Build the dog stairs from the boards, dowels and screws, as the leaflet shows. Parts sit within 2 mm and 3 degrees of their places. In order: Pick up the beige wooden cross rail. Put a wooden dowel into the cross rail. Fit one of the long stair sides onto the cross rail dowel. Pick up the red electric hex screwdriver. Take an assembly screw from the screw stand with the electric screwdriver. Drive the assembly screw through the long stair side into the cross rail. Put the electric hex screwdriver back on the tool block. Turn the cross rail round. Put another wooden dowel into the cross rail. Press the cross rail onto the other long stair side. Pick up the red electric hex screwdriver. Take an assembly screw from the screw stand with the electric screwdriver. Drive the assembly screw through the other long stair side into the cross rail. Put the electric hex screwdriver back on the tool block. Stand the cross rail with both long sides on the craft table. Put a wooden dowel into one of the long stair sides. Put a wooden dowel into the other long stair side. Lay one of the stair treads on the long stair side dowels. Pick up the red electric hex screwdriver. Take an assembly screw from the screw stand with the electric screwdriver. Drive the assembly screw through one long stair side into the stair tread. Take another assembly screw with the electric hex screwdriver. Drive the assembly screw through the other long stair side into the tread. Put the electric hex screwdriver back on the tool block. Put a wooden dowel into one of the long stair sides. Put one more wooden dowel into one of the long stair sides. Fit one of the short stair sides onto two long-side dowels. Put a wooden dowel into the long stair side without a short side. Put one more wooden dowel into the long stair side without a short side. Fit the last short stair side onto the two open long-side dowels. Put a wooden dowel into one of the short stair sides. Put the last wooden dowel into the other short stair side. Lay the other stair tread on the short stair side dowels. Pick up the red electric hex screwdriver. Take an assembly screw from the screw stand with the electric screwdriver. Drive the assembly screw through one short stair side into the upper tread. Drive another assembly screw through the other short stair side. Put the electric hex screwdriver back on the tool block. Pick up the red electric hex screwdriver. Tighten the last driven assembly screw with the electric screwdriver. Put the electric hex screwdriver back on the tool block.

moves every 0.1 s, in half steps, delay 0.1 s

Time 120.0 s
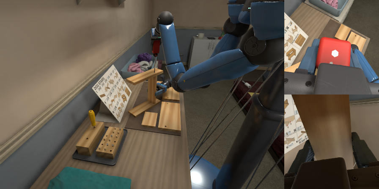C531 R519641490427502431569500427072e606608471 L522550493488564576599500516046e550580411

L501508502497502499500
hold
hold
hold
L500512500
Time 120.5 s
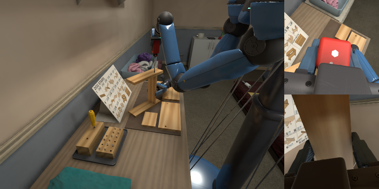C531 R519641490427502431569500427072e606608471 L522551493488564576599500516046e550580411

L500518500
L500520500
hold
L499522503
hold
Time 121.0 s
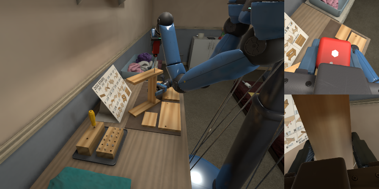C531 R519641490427502431569500427072e606608472 L522551493487563576599500516046e550581410

L499522503
L501522502
L501522502
L499522503
L499522503
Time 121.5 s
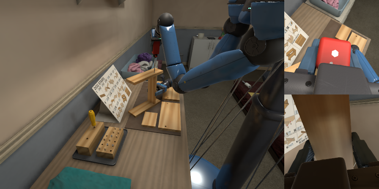C531 R519641490427502431569500427072e606608472 L522552493487563576599500517046e551582410

L499522503
L501522502
L501522502
L501522502
L501522502
